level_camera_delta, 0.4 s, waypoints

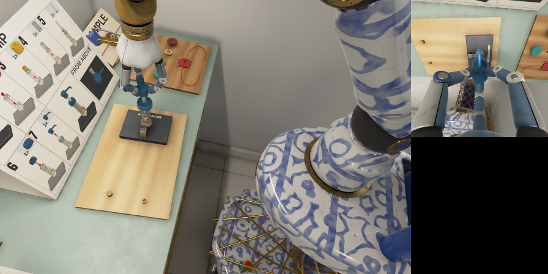R -90 479 456, -1 100 0, 60 1 80, 22, tips 0 -18 145, 16 10 146, -16 9 146. Base. Camera 653, 10 82 56, 99 -12 0

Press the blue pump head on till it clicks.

R500513500500500500485t500520489i473484482m527485482
